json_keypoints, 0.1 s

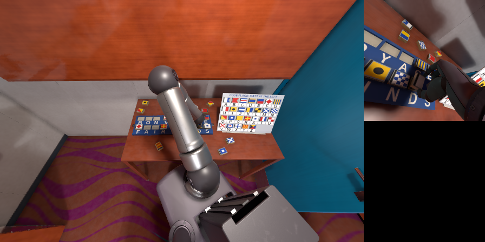R 419 -253 74, -7 -9 -99, 76 -65 1, 23, tips 14 20 124, 15 72 125, 6 45 62, -11 43 56, -22 42 51. Base. Camera 7 118 832, 52 -29 -81, -48 -88 0
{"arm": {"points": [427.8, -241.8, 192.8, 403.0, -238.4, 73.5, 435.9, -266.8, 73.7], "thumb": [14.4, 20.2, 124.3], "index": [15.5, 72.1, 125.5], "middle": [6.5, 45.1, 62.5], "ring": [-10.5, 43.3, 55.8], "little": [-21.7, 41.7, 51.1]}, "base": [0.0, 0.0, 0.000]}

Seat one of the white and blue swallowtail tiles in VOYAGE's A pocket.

{"arm": {"points": [471.1, -209.9, 193.1, 451.9, -216.0, 74.0, 476.8, -230.3, 74.2], "thumb": [15.5, 31.9, 122.4], "index": [16.9, 58.9, 122.3], "middle": [6.5, 44.4, 63.1], "ring": [-10.8, 43.7, 55.4], "little": [-21.0, 40.7, 51.8]}}
